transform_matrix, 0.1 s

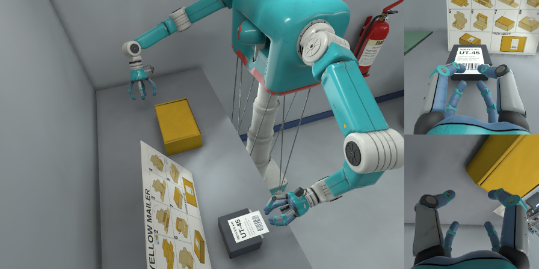R 564 -182 146, 2 48 -88, 11 87 48, 79, tips 0 -46 123, 46 0 123, 0 46 123, -46 0 123. L 270 525 89, 96 -2 -27, 18 -71 68, 34, tips 0 24 123, 24 0 123, 0 -24 123, -23 0 123. Base. Camera 545 787 891, -16 -64 -75, -95 31 -6
right matrix: -0.994 0.107 0.023 0.564 0.104 0.870 0.482 -0.182 0.032 0.481 -0.876 0.146; gripper: 0.079; thumb: 0.000 -0.046 0.123; index: 0.046 0.000 0.123; middle: 0.000 0.046 0.123; ring: -0.046 0.000 0.123
left matrix: 0.202 0.175 0.963 0.270 0.704 -0.710 -0.019 0.525 0.681 0.682 -0.267 0.089; gripper: 0.034; thumb: 0.000 0.024 0.123; index: 0.024 0.000 0.123; middle: 0.000 -0.024 0.123; ring: -0.023 0.000 0.123
base: 0.000 0.000 0.000

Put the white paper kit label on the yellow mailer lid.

right matrix: -0.994 0.107 0.022 0.565 0.104 0.870 0.482 -0.182 0.032 0.482 -0.876 0.146; gripper: 0.080; ring: -0.047 0.000 0.123
left matrix: 0.203 0.175 0.963 0.278 0.704 -0.710 -0.019 0.530 0.681 0.682 -0.268 0.085; gripper: 0.026; thumb: 0.000 0.020 0.123; index: 0.020 0.000 0.123; middle: 0.000 -0.019 0.123; ring: -0.019 0.000 0.123
